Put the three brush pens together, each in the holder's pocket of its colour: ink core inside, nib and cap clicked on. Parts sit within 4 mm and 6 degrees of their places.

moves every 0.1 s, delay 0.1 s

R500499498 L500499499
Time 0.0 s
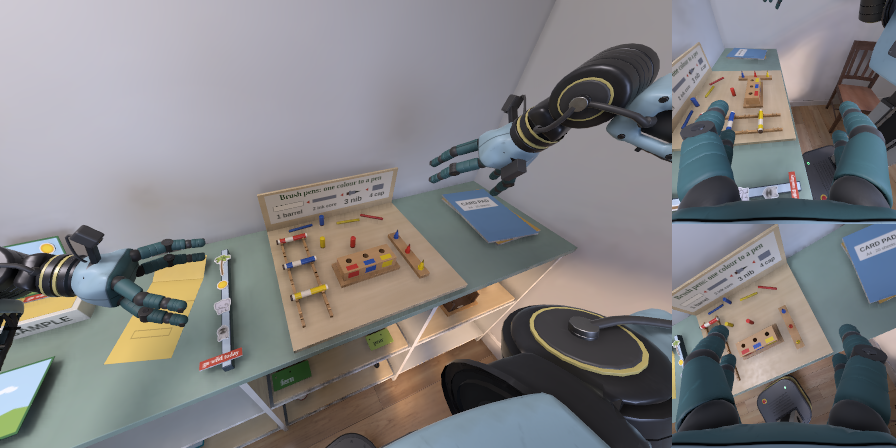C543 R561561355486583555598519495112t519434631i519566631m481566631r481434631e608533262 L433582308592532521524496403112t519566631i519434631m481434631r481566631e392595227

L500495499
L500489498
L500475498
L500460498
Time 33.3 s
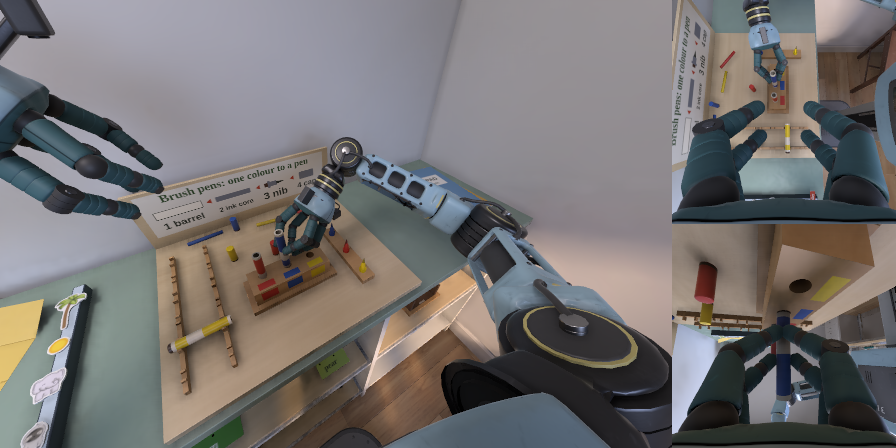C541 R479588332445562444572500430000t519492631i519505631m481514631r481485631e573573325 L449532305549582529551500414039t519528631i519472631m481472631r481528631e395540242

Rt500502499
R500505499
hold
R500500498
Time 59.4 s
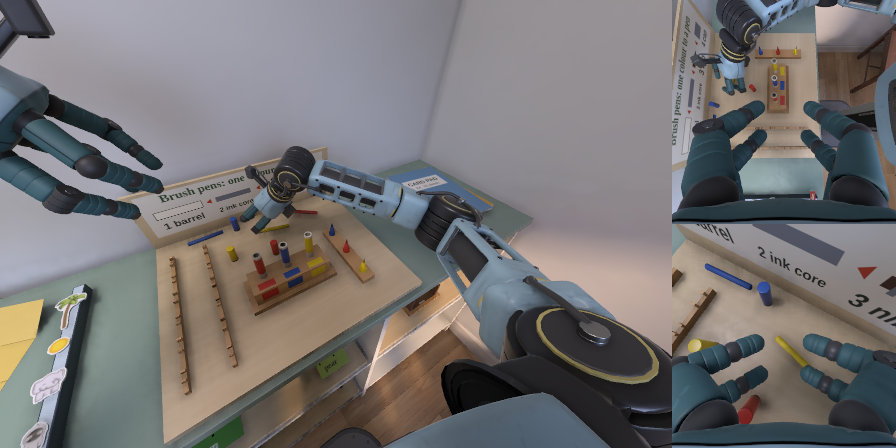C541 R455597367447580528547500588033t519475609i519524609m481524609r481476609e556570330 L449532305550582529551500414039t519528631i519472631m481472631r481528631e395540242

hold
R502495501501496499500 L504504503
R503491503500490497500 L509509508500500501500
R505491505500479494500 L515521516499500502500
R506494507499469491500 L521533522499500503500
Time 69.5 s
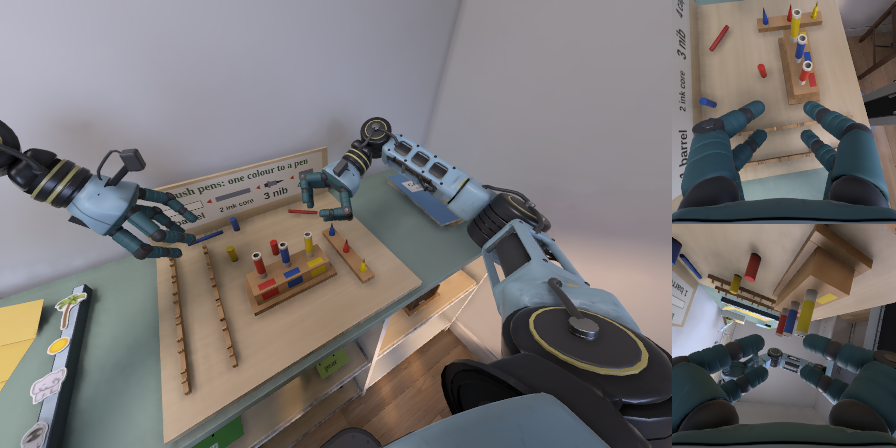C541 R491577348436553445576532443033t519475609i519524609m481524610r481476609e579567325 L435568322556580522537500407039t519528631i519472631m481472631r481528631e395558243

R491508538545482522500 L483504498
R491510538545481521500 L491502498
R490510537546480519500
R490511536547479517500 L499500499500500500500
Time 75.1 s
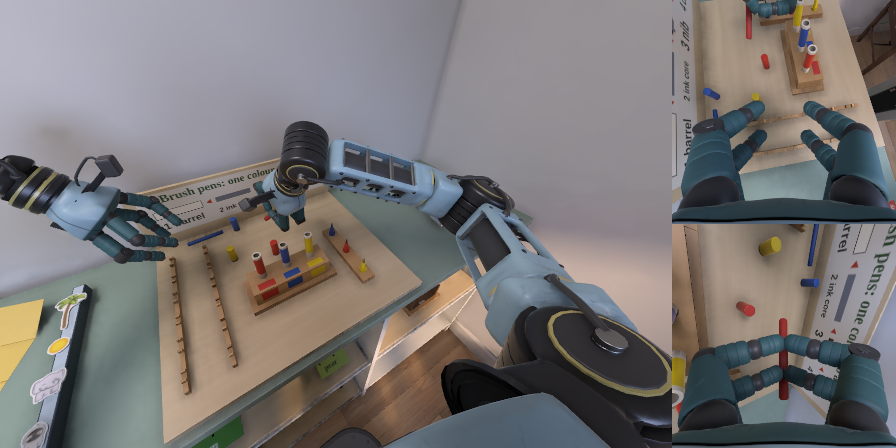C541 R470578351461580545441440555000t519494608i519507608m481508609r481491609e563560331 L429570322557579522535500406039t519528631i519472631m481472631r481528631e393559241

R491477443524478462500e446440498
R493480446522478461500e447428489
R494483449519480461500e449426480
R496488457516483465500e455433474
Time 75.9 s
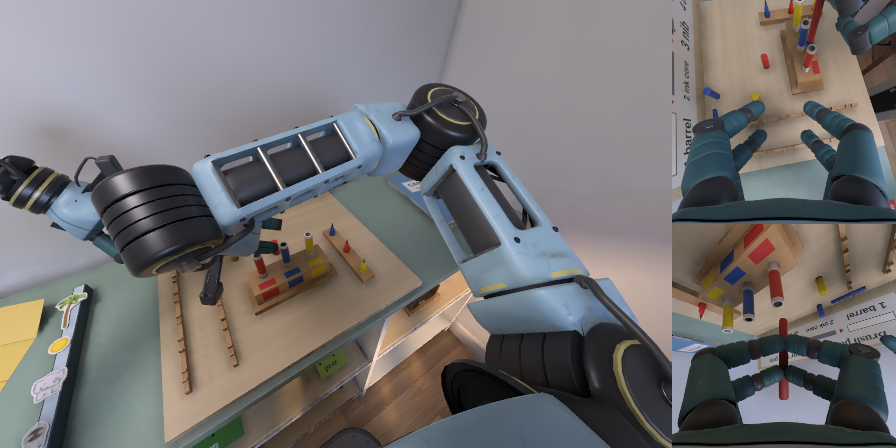C541 R466568323493573569401488503000t519494608i519507608m481508609r481491609e534525323 L429570322557579522535500406039t519528631i519472631m481472631r481528631e394559241

R501504495e494489492
Re498491494
R501502499
Re501494497
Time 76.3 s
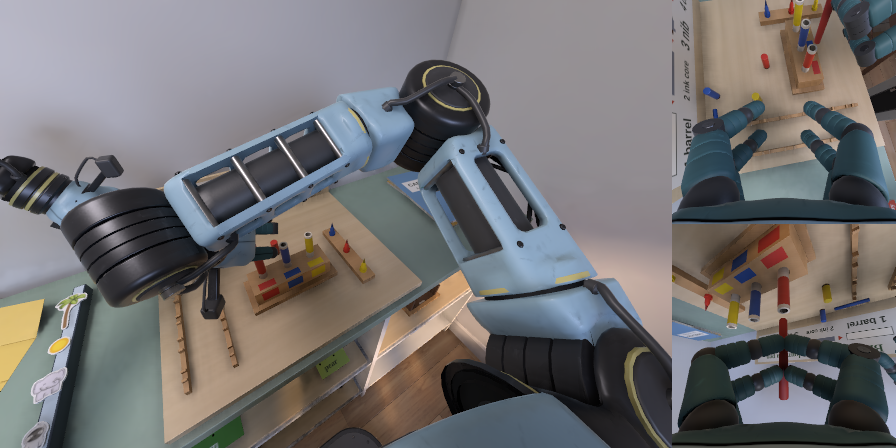C541 R466570320498570571400500498000t519494608i519507608m481508609r481491609e532520320 L429570322557579522535500406039t519528631i519472631m481472631r481528631e394559241

hold
hold
hold
hold
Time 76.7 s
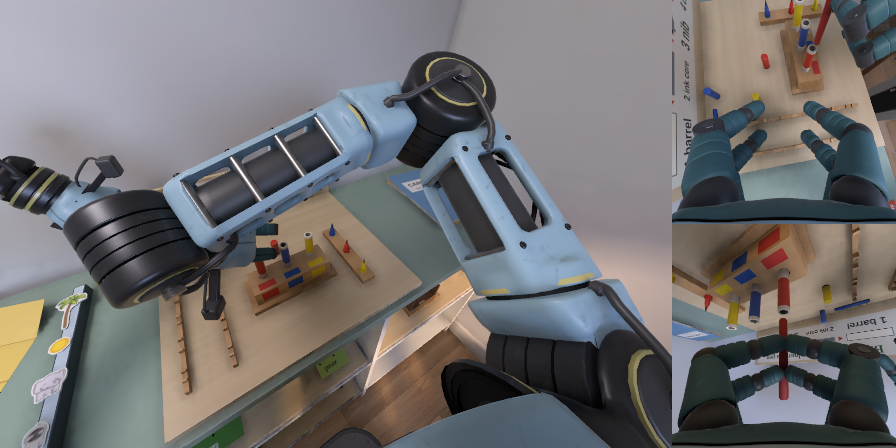C541 R466570320498570571400500498000t519494608i519507608m481508609r481491609e532519319 L429570322557579522535500406039t519528631i519472631m481472631r481528631e394559241

hold
hold
R502499500
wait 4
R501504500501500499500
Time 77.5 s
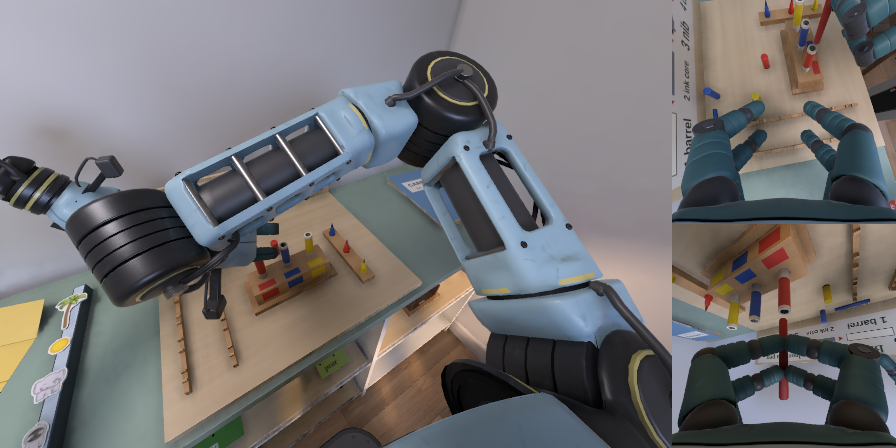C541 R466570320498571571400499498000t519494608i519507608m481508609r481491609e532519319 L429570322557579522535500406039t519528631i519472631m481472631r481528631e394559241

R501507501503500499500e496496496
R500509501e496494494
R500507501e498491493
R501506499e498492494
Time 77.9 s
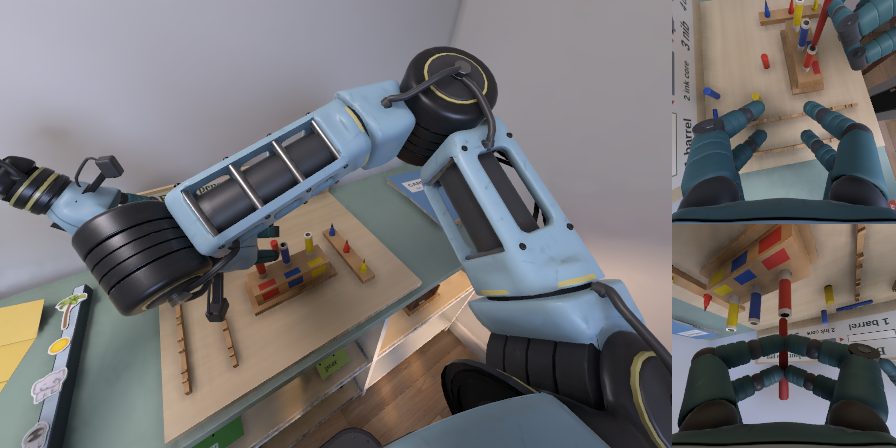C541 R466572320499569572400501498000t519494608i519507608m481508609r481491609e531518318 L429570322557579522535500406039t519528631i519472631m481472631r481528631e394559241

R501508499e498493495
R501516499e496495495
R501525500e493500497
R501529500
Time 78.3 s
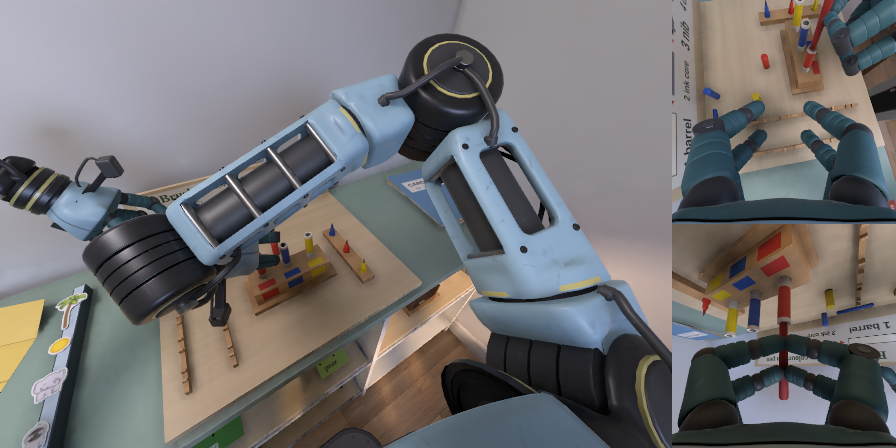C541 R466576320499569573400501498000t519494608i519507608m481508609r481491609e530515316 L429570322557579522535500406039t519528631i519472631m481472631r481528631e394559241

R501528499
R502520499
hold
hold
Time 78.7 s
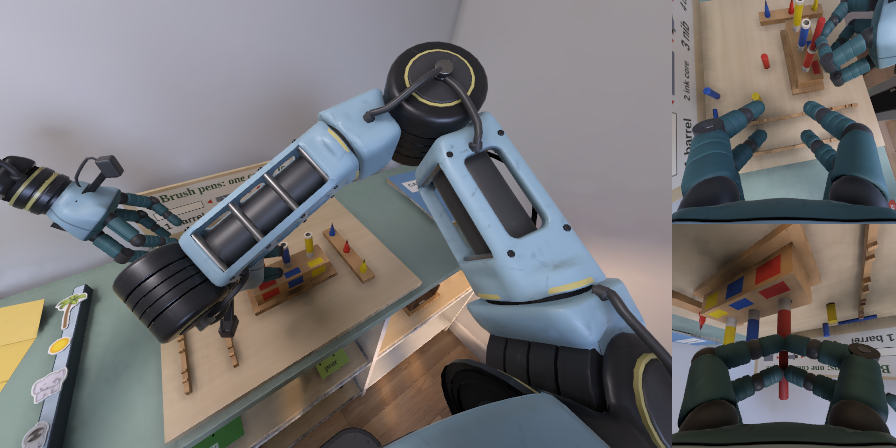C541 R466584320499569573400501498000t519494608i519507608m481508609r481491609e528517316 L429570322557579522535500406039t519528631i519472631m481472631r481528631e394559241

R501501499
hold
hold
Lt500502501i500498501m500498501r500502501
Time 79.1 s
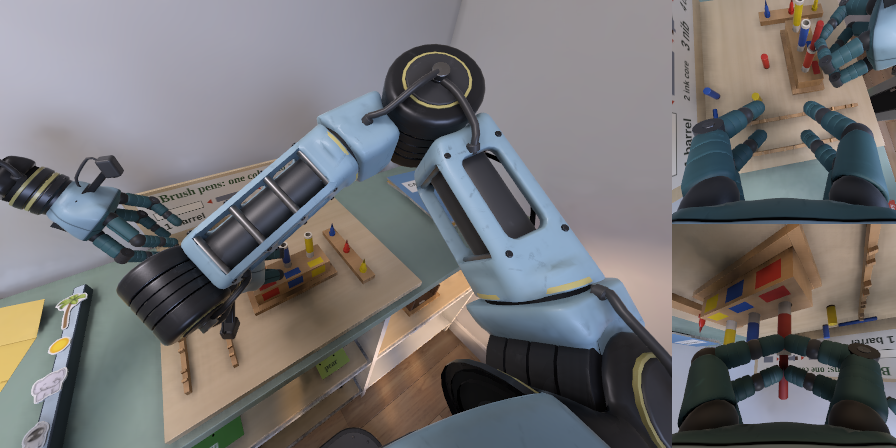C541 R466585320499569573400501498000t519494608i519507608m481508609r481491609e527517317 L429570322557579522535500406039t519528631i519472631m481472631r481528631e394559241

Lt500511503i500489503m500489503r500511503
Lt500525503i500475503m500475503r500525503
Lt500531500i500467500m500467500r500533500
Lt500527497i500471497m500471497r500529497
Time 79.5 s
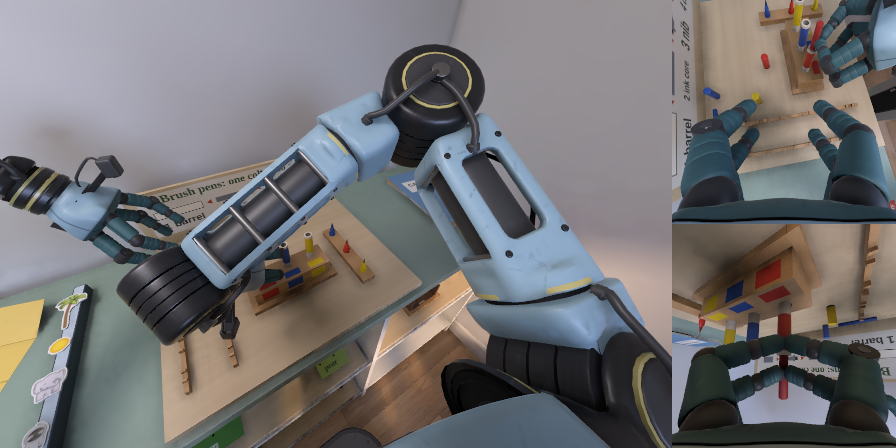C541 R466585320499569573400501498000t519494608i519507608m481508609r481491609e527517317 L429570322557579522535500406071t519545634i519457634m481457634r481543634e394559241

hold
hold
hold
hold
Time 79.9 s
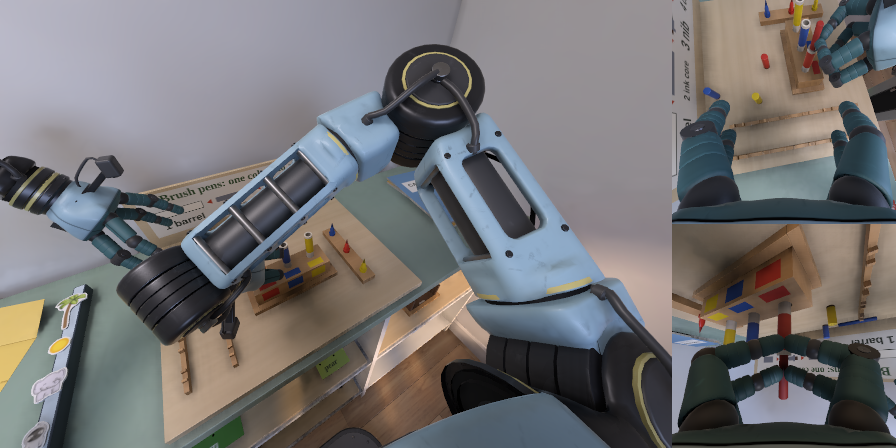C541 R466585320499569573400501498000t519494608i519507608m481508609r481491609e527517316 L429570322557579522535500406112t519566631i519434631m481434631r481566631e394559241

Rt500499500i500501500m500499499r500501499 L499501505
R501499499t500492501i500507501m500506500r500495500 L496503512500499500500
R501493497t500485501i500514501m500514500r500487500 L492510523500497500500
R502485494499501501500t500484500i500516500m500516500r500485500 L488518533500494501500
R504475493496504508500t500489500i500512500m500512500 L485529540500491501500
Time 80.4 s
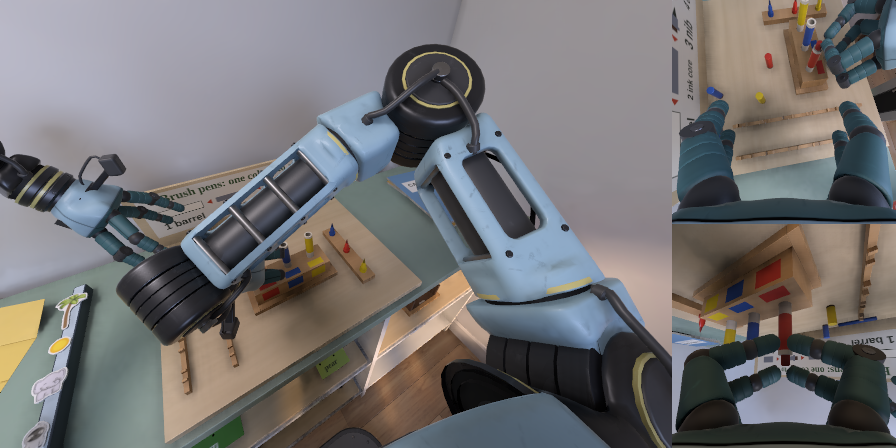C541 R466584320499569573400501498010t519486609i519513609m481512609r481487609e527517317 L428571326557579522536500407112t519566631i519434631m481434631r481566631e395558243

R508468493492507516500 L483537543500489501500
R514469498486513526500 L484543541500487501500
R520473502481517533500 L486545538500487502500
R524479507476522537500 L490543532501489502500
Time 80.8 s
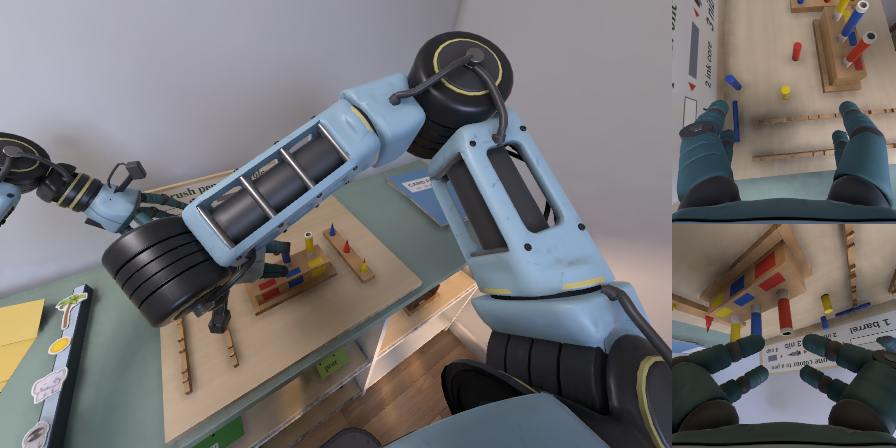C541 R468576318494573568401487505032t519476609i519524609m481524609r481476609e535515318 L423581338555579527545499411112t519566631i519434631m481434631r481566631e401559250

R527483510474524538500 L493538525501492502500
R528486512471526536500 L496530517501494501500
R528488514469526533500 L498521510
R529490515467527530500 L499513505
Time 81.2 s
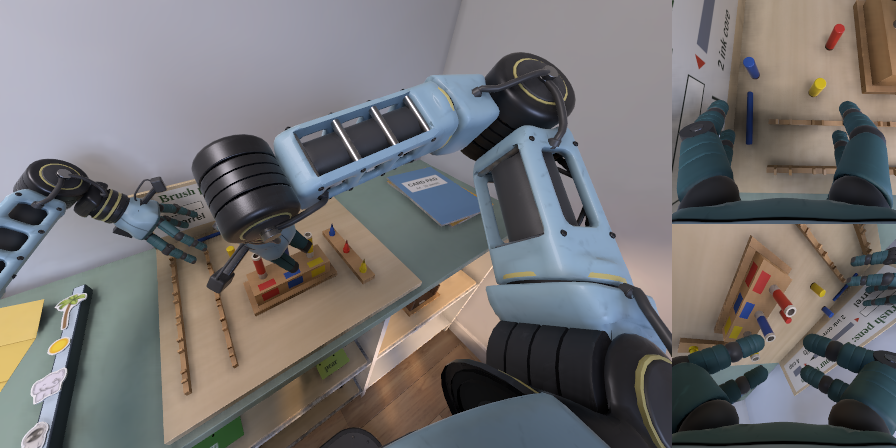C541 R475570320476583550418455535033t519476609i519525609m481524609r481476609e558521323 L420594347551580532554500416112t519566631i519434631m481434631r481566631e406561255

R530490517465527528500e570536492
R532491518463527525500e565535486
R533491520462527523500
R534492520462526519500
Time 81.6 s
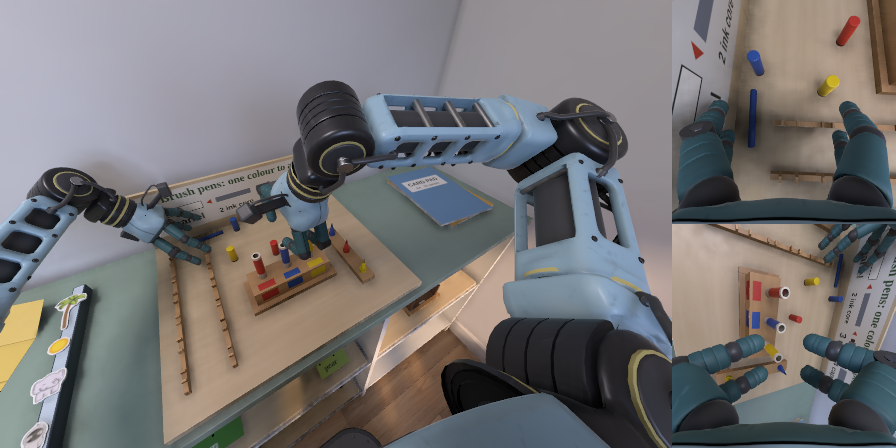C541 R482568324462587530445452568033t519476609i519525609m481524609r481476609e580532322 L419597349551580533555500416112t519566631i519434631m481434631r481566631e408562256

R534493520463524516500
R533493519467521512500
R529494517472517509500
R524495513480512505500
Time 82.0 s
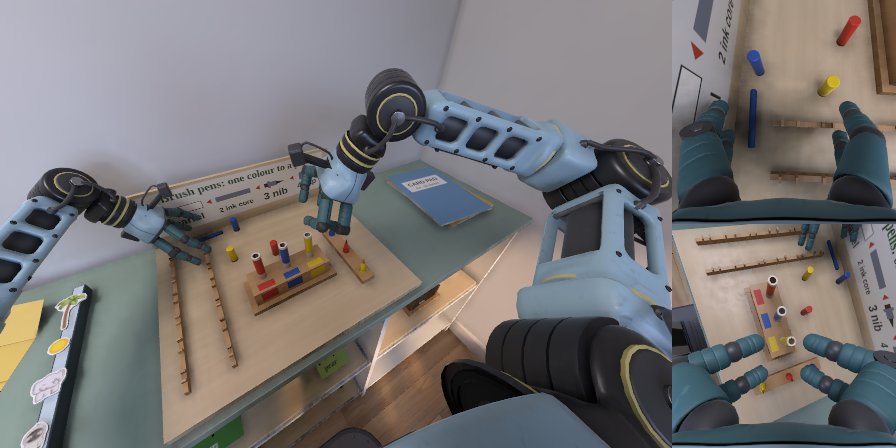C541 R492565330448585507476478595033t519476609i519525609m481524609r481476609e594541315 L419597349550580533555500417112t519566631i519434631m481434631r481566631e407562256

R518496509487507503500
R511498505
R506499502497502500500
hold
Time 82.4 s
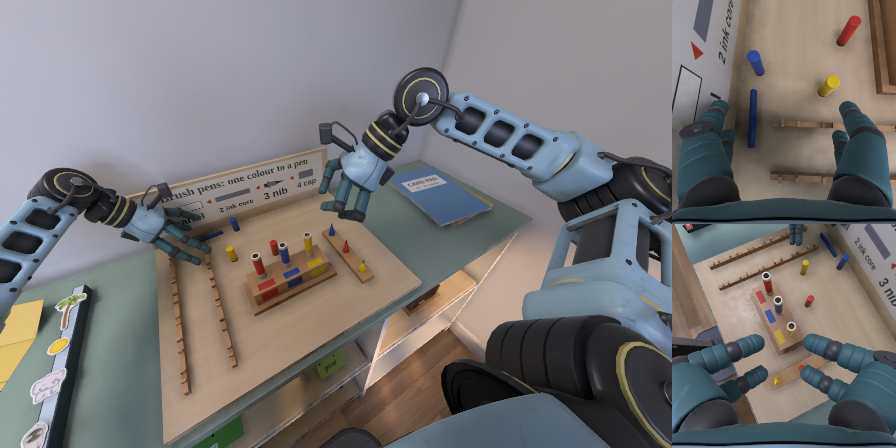C541 R500564335443582495490499599033t519476609i519525609m481524609r481476609e599545312 L419597349550580533555500417112t519566631i519434631m481434631r481566631e407562256

R501499499
hold
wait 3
R498499498
hold
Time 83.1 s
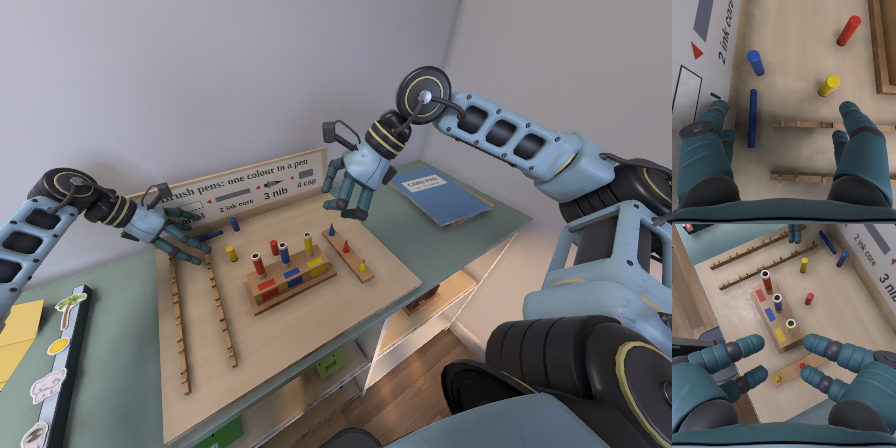C541 R501564335443582494491500600033t519476609i519525609m481524609r481476609e599545312 L419597349550580533555500417112t519566631i519434631m481434631r481566631e407562256

hold
hold
hold
L500507498
L499514497500499500500
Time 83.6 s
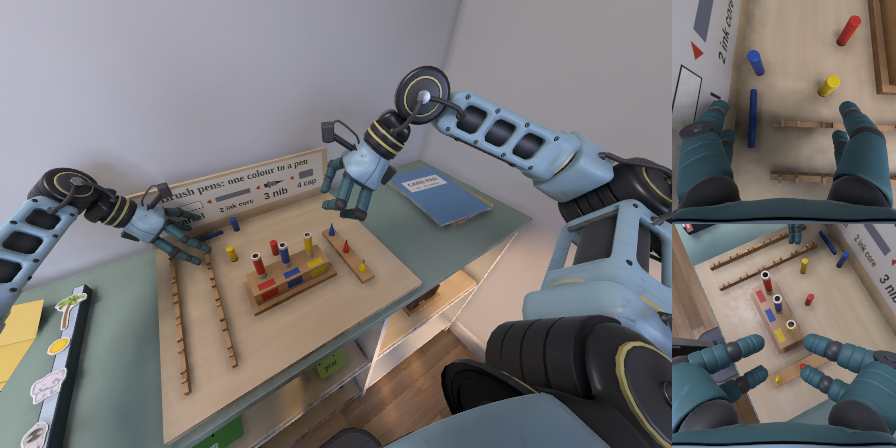C541 R501564335443582495491500600033t519476609i519525609m481524609r481476609e599545312 L419597349550580533555500417112t519566631i519434631m481434631r481566631e408562256

L499519497
L499519497
L499515497
L500510498
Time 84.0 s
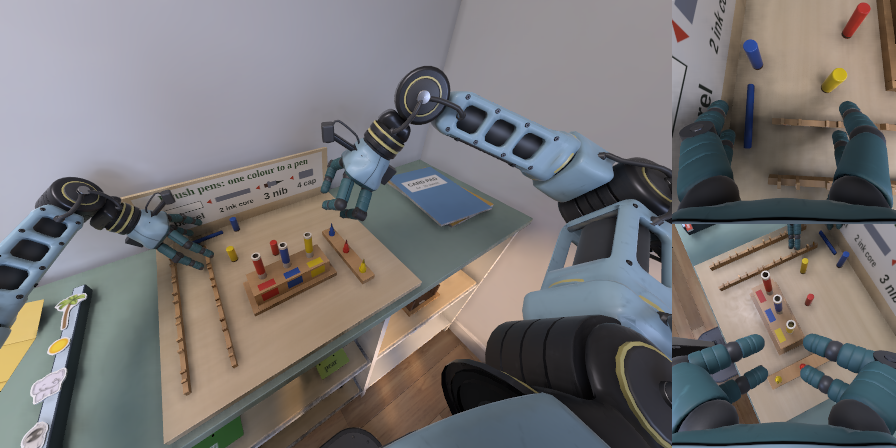C541 R501564335443582494491500600033t519476609i519525609m481524609r481476609e599545312 L419602349550580534556500417112t519566631i519434631m481434631r481566631e407564255

L500505498
hold
hold
hold
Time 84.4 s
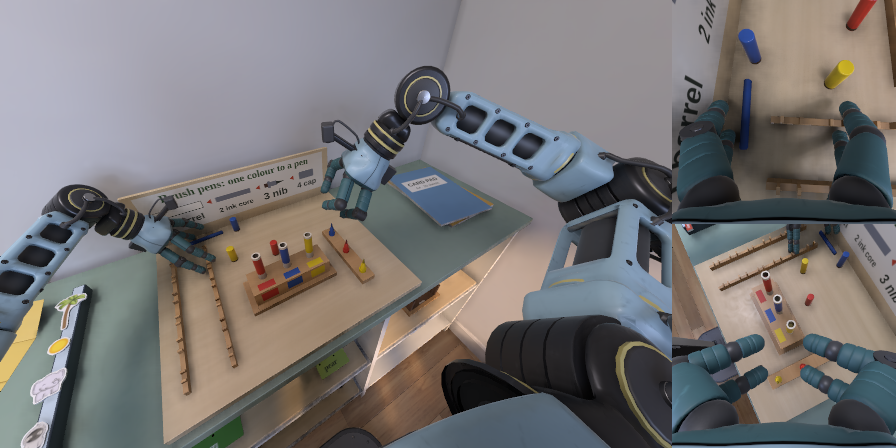C541 R501564335443582494491500600033t519476609i519525609m481524609r481476609e599545312 L419605349550580534556500417112t519566631i519434631m481434631r481566631e407565255

L500500497t500494500i500506500m500506500r500494500
L500500494t500488500i500513500m500513500r500488500
L499500491t500488500r500488500
L499499487t500489500i500512500m500512500r500488500
L499499485t500488499i500511500m500511500r500489500
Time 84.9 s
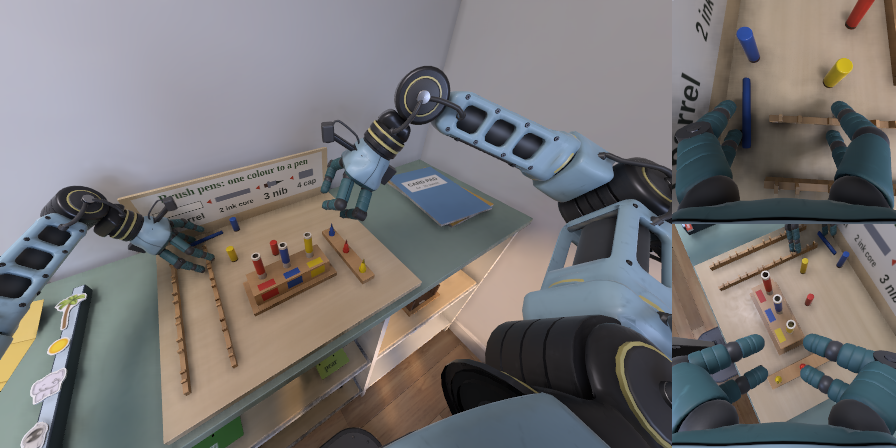C541 R501564335443582494491500600033t519476609i519525609m481524609r481476609e599545312 L419605348550580534556500417099t519557631i519442631m481442631r481558631e406566254

L500499484t500488494i500512495m500512495r500488496
L499499484t500487488i500512490m500512490r500488491
L499500484t500484483i500516484m500516484r500485485
L500500485t500487485i500515484m500515484r500485483
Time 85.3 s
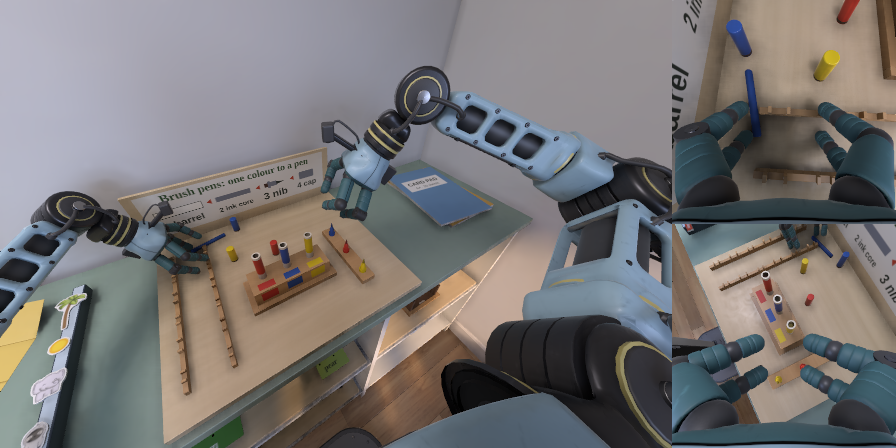C541 R501564335443582494491500600033t519476609i519525609m481524609r481476609e599545312 L418605344550580534556500417066t519540626i519458628m481458628r481543628e402568249

L500499487t500490490i500512488m500512488r500488487
L500499490t500497496i500508491m500508491r500491490
L500499493t500497498i500502497m500503497r500497497
L499496497i500502498m500502498r500498498
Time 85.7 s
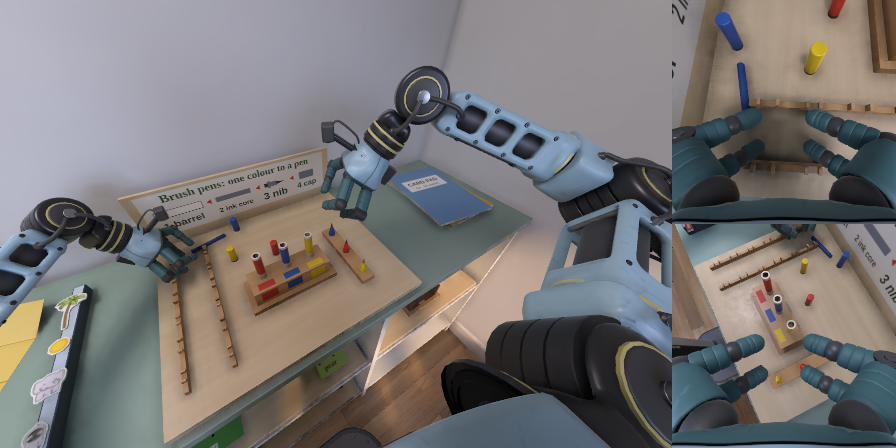C541 R501564335443582494491500600033t519476609i519525609m481524609r481476609e599545312 L418605340550580534556500417037t519526611i519473612m481473612r481527612e399570245

L500492499t500497499i500503499m500503499r500497499
L500487499t500491495i500514493m500514493r500486493
L500485498t500497498i500505497m500505497r500495497
L500484497t500502500i500498500m500497500r500502500
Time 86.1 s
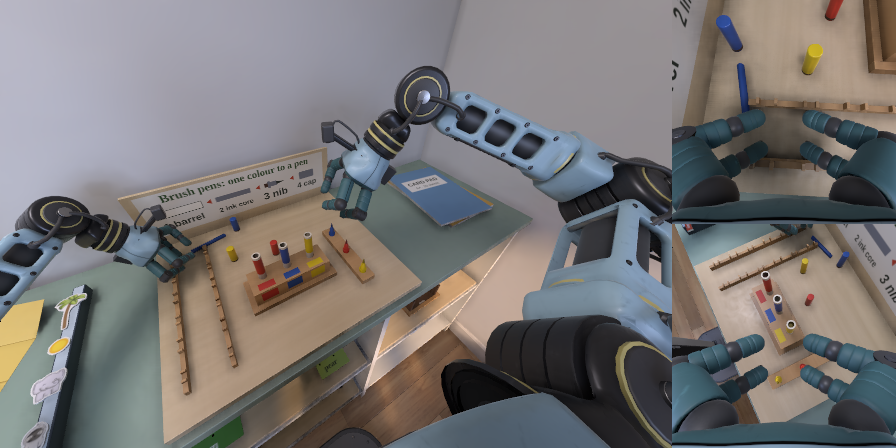C541 R501564335443582494491500600033t519476609i519525609m481524609r481476609e599545312 L418604339550580534556500417032t519524610i519476610m481476610r481524610e398569245

L500484498t500505502
L500487498
L500491499i500497501r500503501
hold
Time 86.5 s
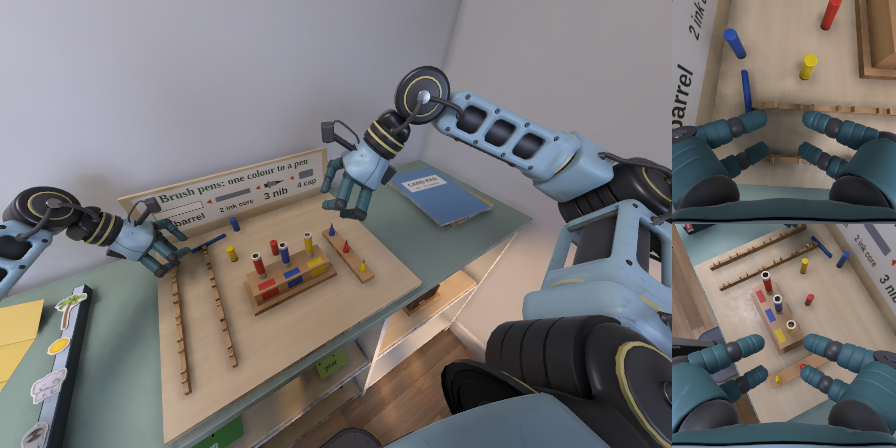C541 R501564335443582495491500600033t519476609i519525609m481524609r481476609e599545312 L418598339550580534556500417030t519524609i519477609m481476609r481523609e398567245

hold
hold
hold
L503494503499497501500t500510508i500489509m500489509r500511509
L505489507497493502500t500519518i500476522m500477522r500524522
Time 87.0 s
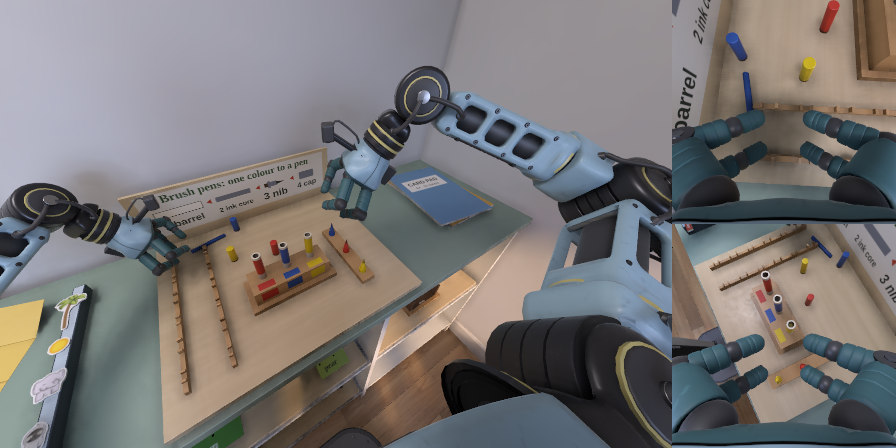C541 R501564335443582494491500600033t519476609i519525609m481524609r481476609e599545312 L418597339550580534556500417032t519524609i519476609m481476609r481524609e398567245

L508485514493482503500t500533520i500466520m500466520r500534520
L510485520490472505500t500530514i500471514m500471514r500529514
L512487523488460505500i500478504m500478504r500521504
L512490524489453506500t500510501
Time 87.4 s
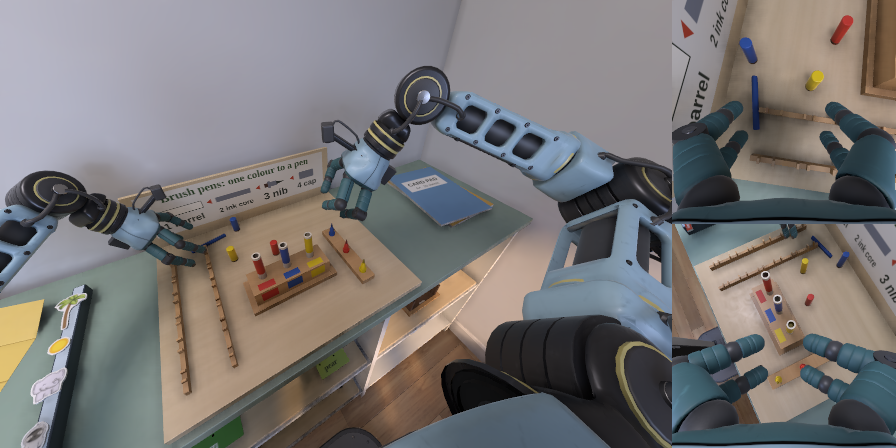C541 R501564335443582495491500600033t519476609i519525609m481524609r481476609e599545312 L420594343543583535567497426094t519556631i519445631m481445630r481555631e400564248

L511493522491448506500
L509496521494446506500
L508499518497446505500r500501500
L507502516500448504500
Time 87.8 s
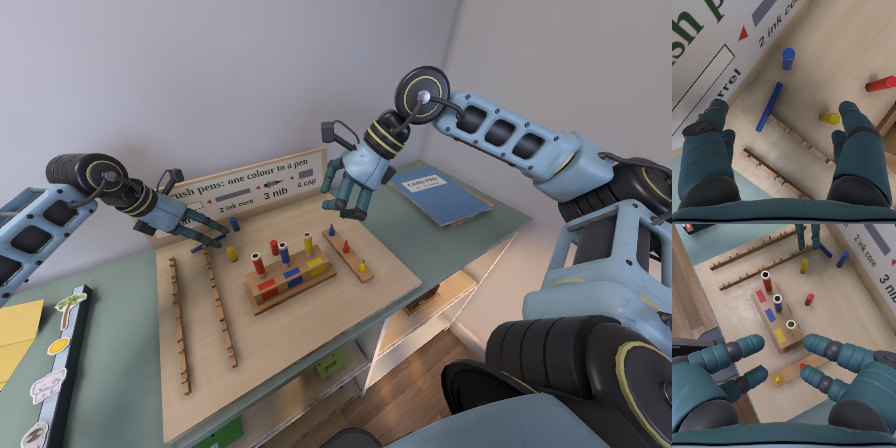C541 R501564335443582495491500600033t519476609i519525609m481524609r481476609e599545312 L423592351517590541595496470112t519566632i519434631m481434631r481566631e404558254

L505507512503454504500
L502510509504462503500
L500513505504473503500
L498513502503482502500
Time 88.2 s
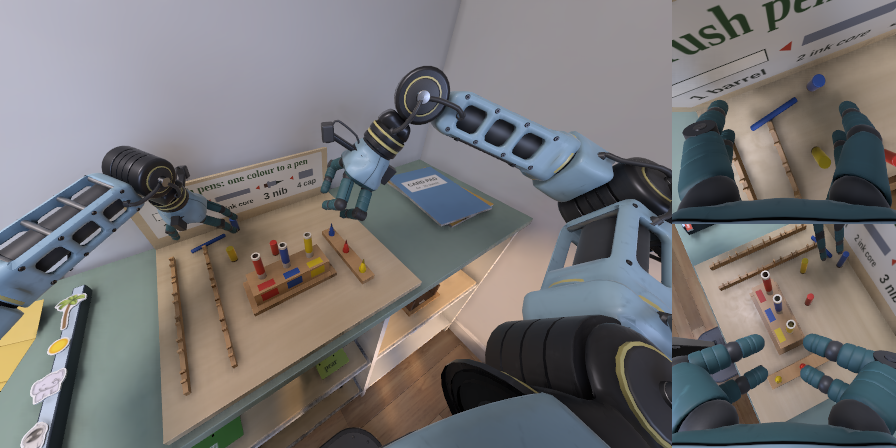C541 R501564335443582495491500600033t519476609i519525609m481524609r481476609e599545312 L424594356491590543598500521112t519566632i519433631m481434631r481566631e409556258

L498510500502490501500
L498506499
hold
hold
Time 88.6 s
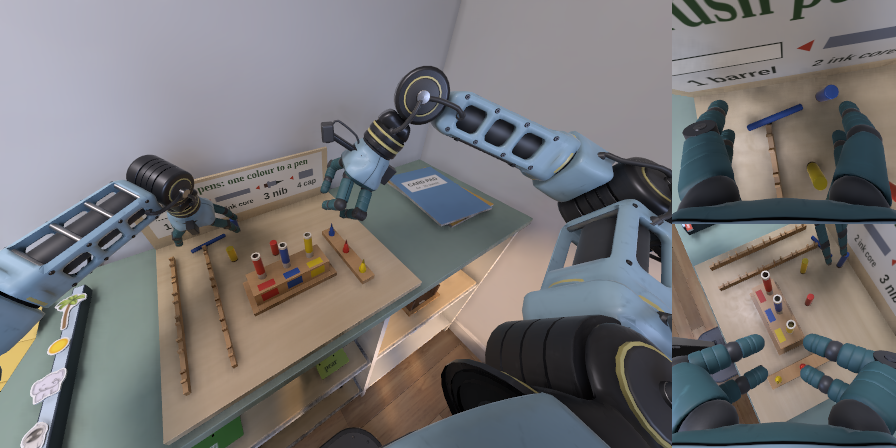C541 R501564335443582494491500600033t519476609i519525609m481524609r481476609e599545312 L423597356482588543593501537112t519566632i519433631m481434631r481566631e411557259

hold
hold
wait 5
L500506498
L500513497501500500500
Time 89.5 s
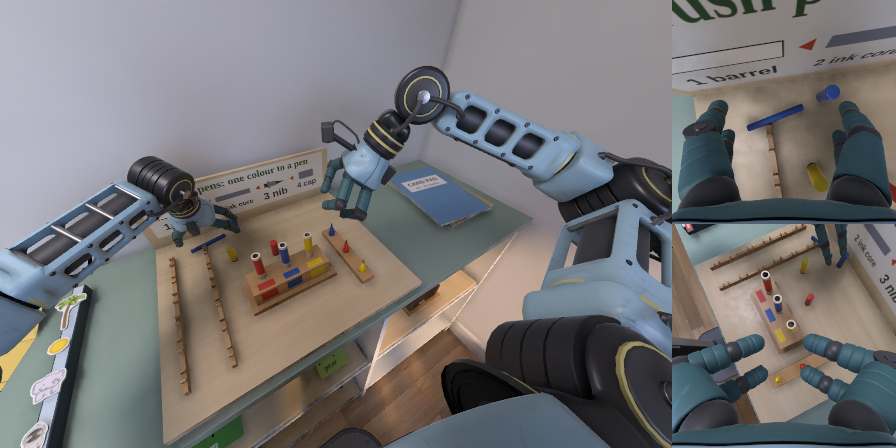C541 R501564335443582494491500600033t519476609i519525609m481524609r481476609e599545312 L423598357482588543593501537112t519566632i519433631m481434631r481566631e411557259

L500519497
L500519497
L500516498
L500510499
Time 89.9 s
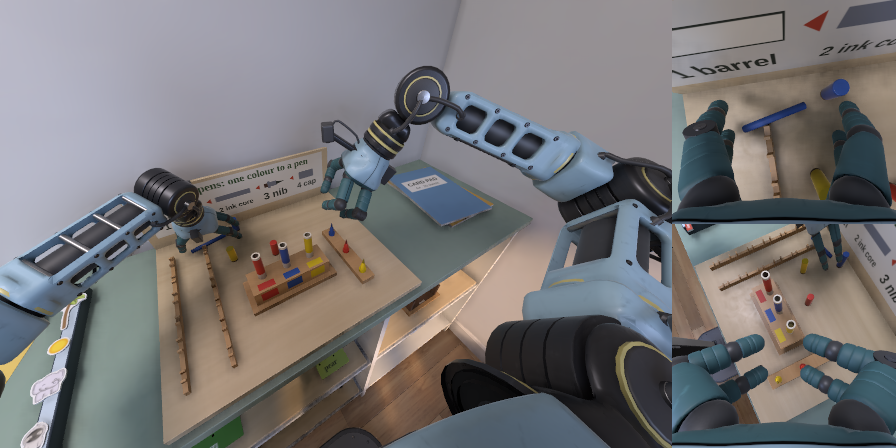C541 R501564335443582494491500600033t519476609i519525609m481524609r481476609e599545312 L423603356482588544593500537112t519566632i519433631m481434631r481566631e410559259

L501506500
hold
L503501502
L504500503
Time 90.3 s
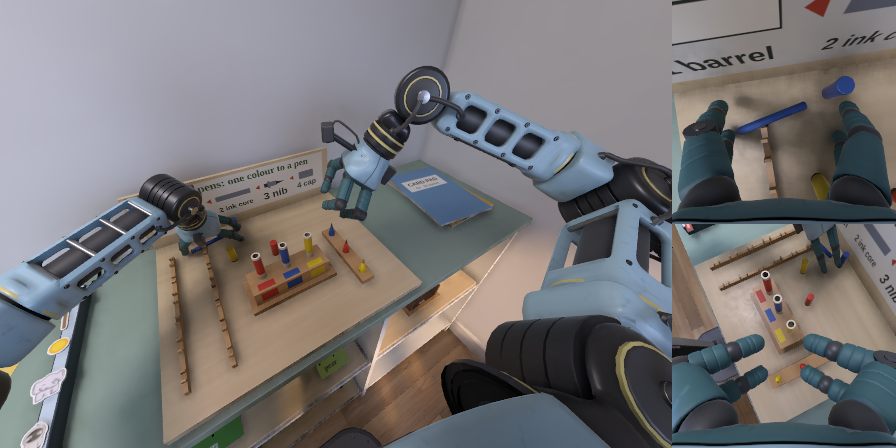C541 R501564335443582494491500600033t519476609i519525609m481524609r481476609e599545312 L423605356482588544593500537112t519566632i519433631m481434631r481566631e411560259

L506499505
L507499505
L507499505
L506499505
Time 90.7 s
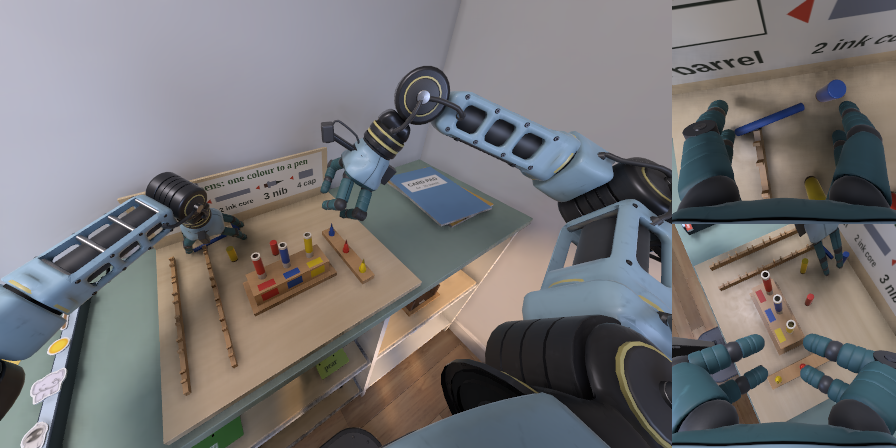C541 R501564335443582495491500600033t519476609i519525609m481524609r481476609e599545312 L425605358482588544593500537112t519566632i519433631m481434631r481566631e413560260

L506499504
L505499503
L504499502
L502498501
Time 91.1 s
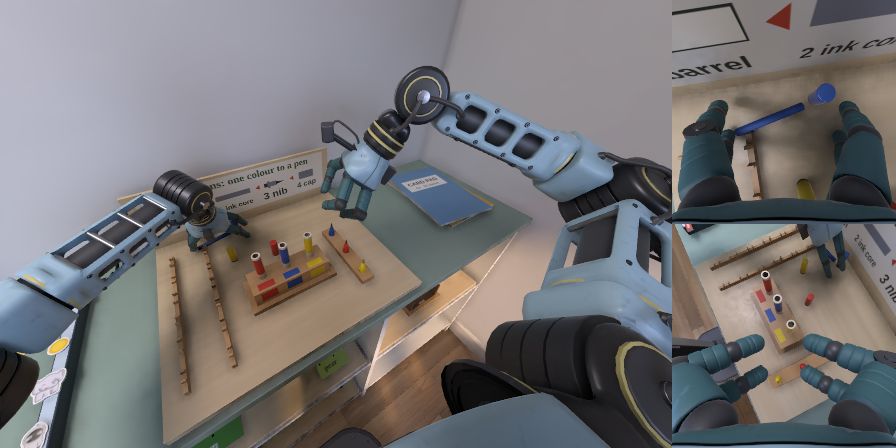C541 R501564335443582495491500600033t519476609i519525609m481524609r481476609e599545312 L427605360482588544593500537112t519566632i519433631m481434631r481566631e415560262

L501495500
L499491498
L499487498
L500485499
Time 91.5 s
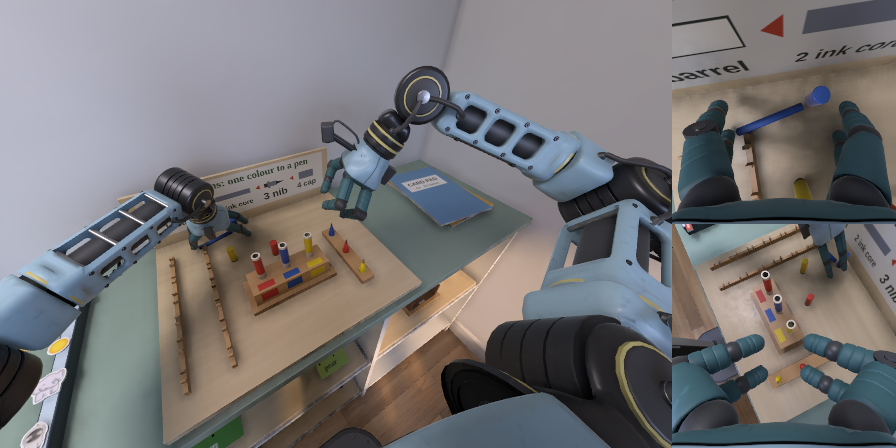C541 R501564335443582494491500600033t519476609i519525609m481524609r481476609e599545312 L427604360482588544593500537112t519566632i519433631m481434631r481566631e416559262

L501484499
L501484499
L500487499
hold
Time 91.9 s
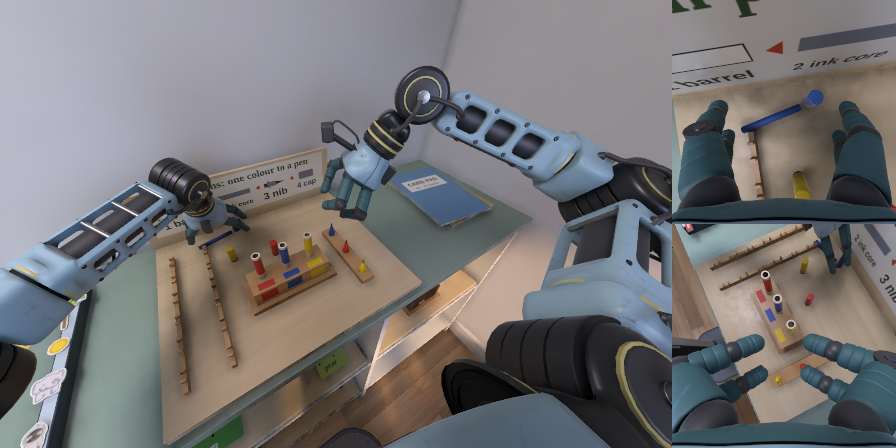C541 R501564335443582494491500600033t519476609i519525609m481524609r481476609e599545312 L428599360482588544593500537112t519566632i519433631m481434631r481566631e416557263

hold
L500498498
hold
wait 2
Lt500495502i500503501m500503501r500497501
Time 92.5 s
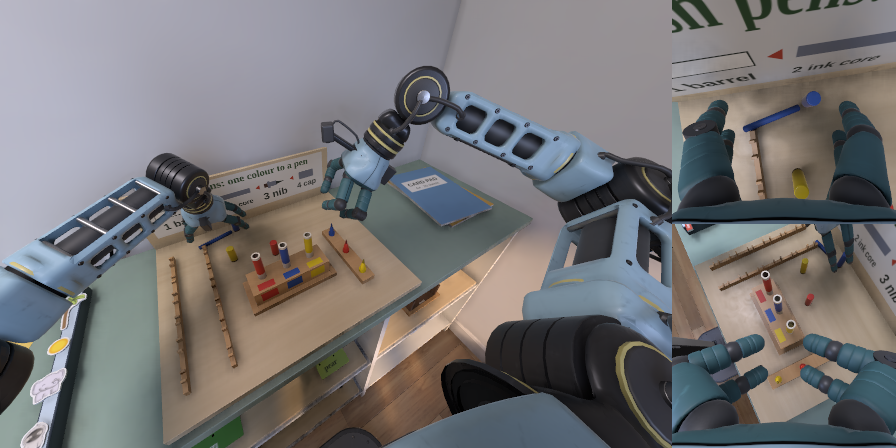C541 R501564335443582494491500600033t519476609i519525609m481524609r481476609e599545312 L428598360482588544593500537112t519566632i519433631m481434631r481566631e416556263

Lt500471508i500511504m500513505r500486506
Lt500443507i500536509m500532509r500468509
Lt500423494i500548508m500548508r500452508
Lt500422475i500544504m500548503r500460504
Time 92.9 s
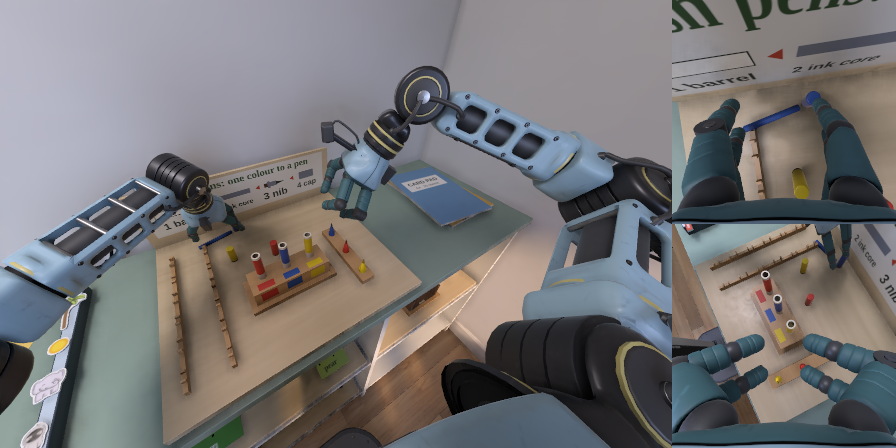C541 R501564335443582494491500600033t519476609i519525609m481524609r481476609e599545312 L428598360482588544593500537059t519527641i519452638m481451638r481548638e416556263

Lt500450477i500529500m500530500r500476501
Lt500475483m500514499r500490499
Lt499487491i500513499
Lt495494494i500521494m500502496r500496495
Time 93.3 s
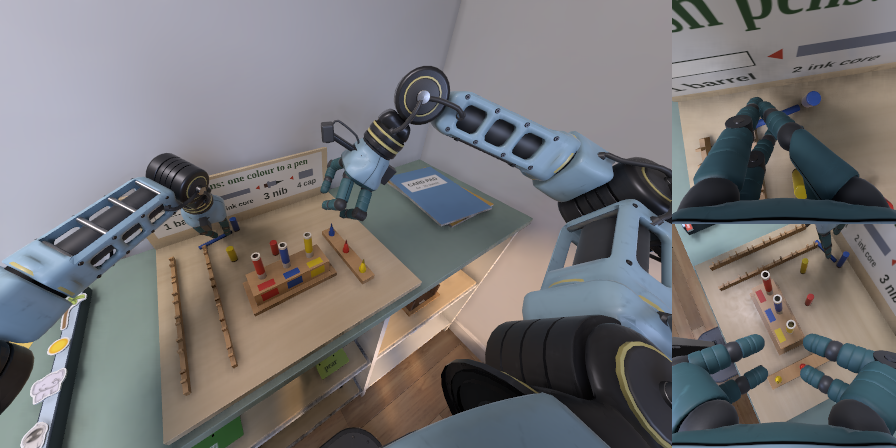C541 R501564335443582494491500600033t519476609i519525609m481524609r481476609e599545312 L428598360482588544593500537000t519479628i519469641m481488640r481517641e416556263

Lt490507500i500519483m500501484r500496484
Lt486517502i500519471m500499470r500497470
Lt487518502i500513469m500497472r500500472
Li500507476m500496481
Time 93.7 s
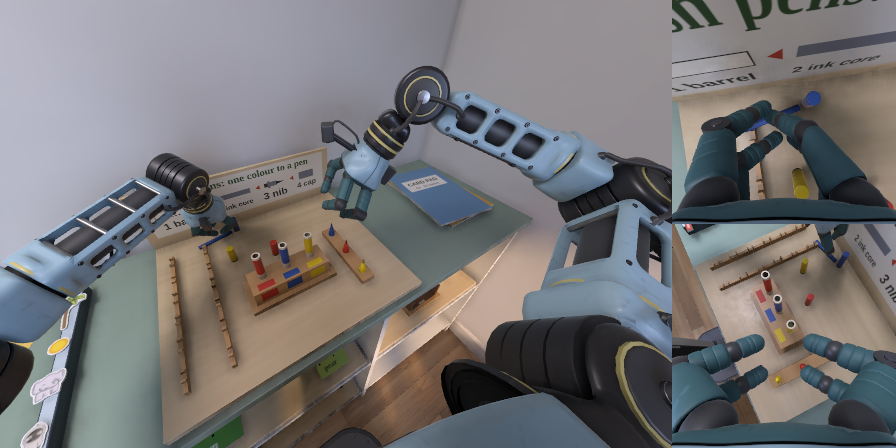C541 R501564335443582494491500600033t519476609i519525609m481524609r481476609e599545312 L428598360482588544593500537000t507491630i519483626m481491622r481511622e416556263

Lt496507501
Lt499501500i500498495m500496497r500503497
Li500499497m500499497r500501497
L499496500501499500500i500500498m500500497r500500497
